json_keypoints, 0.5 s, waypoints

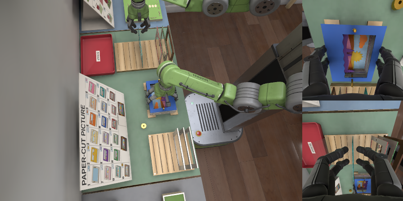R 557 -324 162, 0 0 -100, -100 -1 0, 19, tips 18 -17 146, 18 17 146, -18 17 146, -18 -17 146. L 482 15 52, 1 0 -100, 100 1 1, 124, tips 18 72 147, 18 -68 147, -18 -69 148, -18 72 147. Base. Camera 621 342 941, -9 -34 -94, -99 13 5
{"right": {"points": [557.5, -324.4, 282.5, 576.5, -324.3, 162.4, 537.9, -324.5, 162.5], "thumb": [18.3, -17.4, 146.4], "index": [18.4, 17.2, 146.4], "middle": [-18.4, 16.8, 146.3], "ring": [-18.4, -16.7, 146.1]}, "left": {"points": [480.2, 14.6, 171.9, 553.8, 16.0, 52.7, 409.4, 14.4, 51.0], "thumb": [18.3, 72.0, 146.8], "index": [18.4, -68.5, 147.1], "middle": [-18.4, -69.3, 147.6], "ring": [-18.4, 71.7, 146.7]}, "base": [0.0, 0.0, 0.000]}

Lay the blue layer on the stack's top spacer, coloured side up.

{"right": {"points": [557.2, -324.3, 282.6, 576.2, -324.3, 162.6, 537.6, -324.5, 162.7], "thumb": [18.3, -17.6, 145.8], "index": [18.4, 17.4, 146.1], "middle": [-18.4, 17.2, 146.4], "ring": [-18.4, -17.0, 146.2]}, "left": {"points": [479.5, 15.0, 157.7, 547.4, 16.0, 38.7, 415.2, 14.6, 36.7], "thumb": [18.3, 72.9, 146.8], "index": [18.4, -69.6, 147.0], "middle": [-18.4, -70.5, 147.5], "ring": [-18.4, 72.7, 146.8]}, "base": [0.1, 0.0, 0.000]}
